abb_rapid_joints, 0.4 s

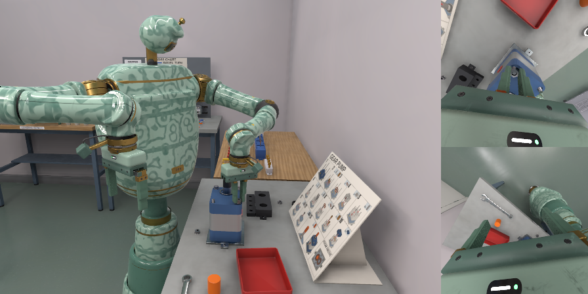R joints 117 77 -114 124 -119 105 -77, 352 -354 293, 1 0 -100, -100 0 -1, 110. L joints 78 17 -93 97 108 -102 85, 405 28 166, -1 1 -100, -46 -89 0, 16. Torso joints 466. Base. Camera 960 -741 621, -61 74 -28, 77 64 0
T_ROB_R: MoveAbsJ [116.9,76.9,-114.3,123.8,-118.8,104.5,-77.3], vmax, fine, tool0;
T_ROB_R: g_MoveTo 110.0;
T_ROB_L: MoveAbsJ [78.0,17.0,-93.0,96.6,107.6,-102.4,85.0], vmax, fine, tool0;
T_ROB_L: g_MoveTo 16.0;
Set_torso [466.1];
Set_base [0.0,0.0,0.0];

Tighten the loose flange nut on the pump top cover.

T_ROB_R: MoveAbsJ [117.0,76.9,-114.3,123.9,-118.8,104.6,-77.3], vmax, fine, tool0;
T_ROB_L: MoveAbsJ [73.8,17.2,-88.0,97.2,106.7,-108.2,37.7], vmax, fine, tool0;
T_ROB_L: g_MoveTo 0.0;
